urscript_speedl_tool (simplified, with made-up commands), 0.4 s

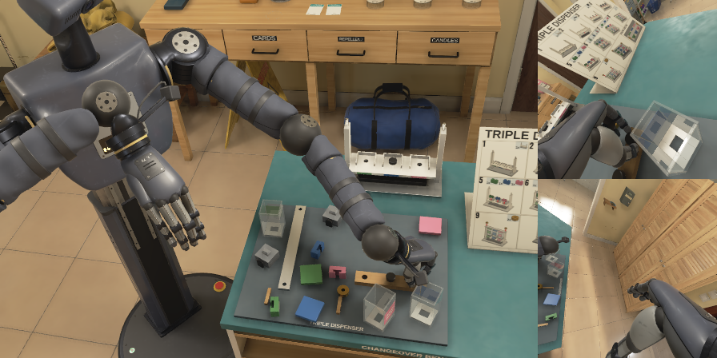R -235 678 624, 0 100 0, 64 0 -77, 96, tips 15 -12 123, 21 106 124, 4 106 125, -13 107 122, -28 104 102. L 216 1081 743, 0 100 0, -85 0 -53, 10, tips 15 -29 125, 15 -64 126, 6 -43 74, -10 -41 66, -22 -39 59. Base. Camera 1123, -8 70 71, 99 12 0

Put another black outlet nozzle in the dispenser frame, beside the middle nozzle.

right: speedl(in_tool([0.000, 0.000, 0.000, 0.00, 0.00, 0.00]), a=5)
right: rq_move(0)
right: set_thumb([0.000, 0.000, 0.000])
right: set_index([0.000, 0.000, 0.000])
right: set_middle([0.000, 0.000, 0.000])
right: set_ring([0.000, 0.000, 0.000])
right: set_little([0.000, 0.000, 0.000])
left: speedl(in_tool([0.000, 0.000, -0.001, 0.00, 0.00, 0.00]), a=5)
left: rq_move(255)
left: set_thumb([0.001, -0.015, -0.006])
left: set_index([0.004, 0.014, -0.004])
left: set_middle([0.001, 0.000, -0.006])
left: set_ring([0.000, 0.000, -0.008])
left: set_little([0.002, 0.000, -0.008])
set_base([0.000, 0.000, 0.000])
